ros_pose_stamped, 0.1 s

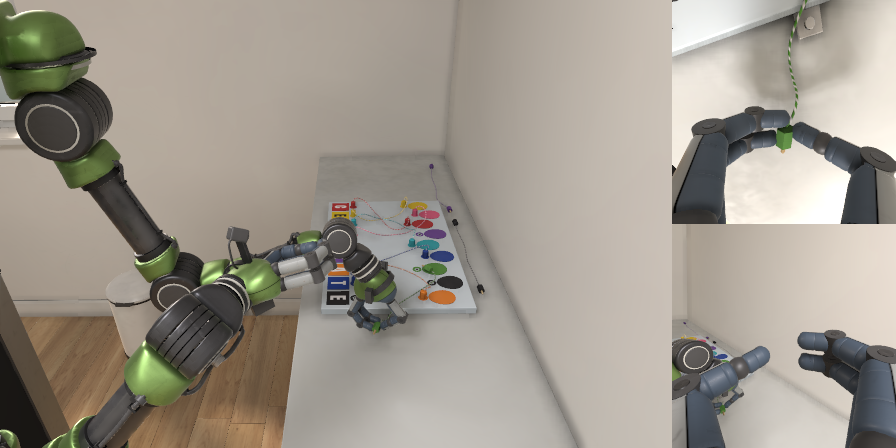R 518 36 1245, 82 55 13, 49 -81 32, 25, tips 0 -22 129, 12 21 130, -12 21 131. L 615 248 898, 6 1 -100, 92 -38 5, 6, tips 0 15 129, 12 -4 130, -12 -12 131. Base. Camera 557 -569 1629, -3 87 -50, 100 2 -3
right_pose: {position: {x: 0.5180, y: 0.0358, z: 1.2454}, orientation: {x: -0.589, y: -0.293, z: -0.747, w: 0.097}}
right_gripper: {position: 0.0252}
right_thumb: {thumb_x: 0.0000, thumb_y: -0.0217, thumb_z: 0.1293}
right_index: {index_x: 0.0115, index_y: 0.0206, index_z: 0.1305}
right_middle: {middle_x: -0.0115, middle_y: 0.0206, middle_z: 0.1310}
left_pose: {position: {x: 0.6147, y: 0.2480, z: 0.8980}, orientation: {x: 0.830, y: 0.557, z: 0.030, w: 0.013}}
left_gripper: {position: 0.0065}
left_thumb: {thumb_x: 0.0000, thumb_y: 0.0155, thumb_z: 0.1285}
left_index: {index_x: 0.0115, index_y: -0.0037, index_z: 0.1302}
left_middle: {middle_x: -0.0115, middle_y: -0.0125, middle_z: 0.1306}
base: {forward: 0.0000, left: 0.0000, turn_left: 0.000}

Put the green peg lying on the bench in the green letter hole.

right_pose: {position: {x: 0.5180, y: 0.0358, z: 1.2454}, orientation: {x: -0.590, y: -0.294, z: -0.746, w: 0.096}}
right_gripper: {position: 0.0253}
right_thumb: {thumb_x: 0.0000, thumb_y: -0.0221, thumb_z: 0.1289}
right_index: {index_x: 0.0115, index_y: 0.0207, index_z: 0.1304}
right_middle: {middle_x: -0.0115, middle_y: 0.0203, middle_z: 0.1309}
left_pose: {position: {x: 0.6200, y: 0.2938, z: 0.9244}, orientation: {x: 0.865, y: 0.490, z: 0.106, w: 0.006}}
left_gripper: {position: 0.0000}
left_thumb: {thumb_x: 0.0000, thumb_y: 0.0122, thumb_z: 0.1268}
left_index: {index_x: 0.0115, index_y: -0.0013, index_z: 0.1294}
left_middle: {middle_x: -0.0115, middle_y: -0.0097, middle_z: 0.1295}
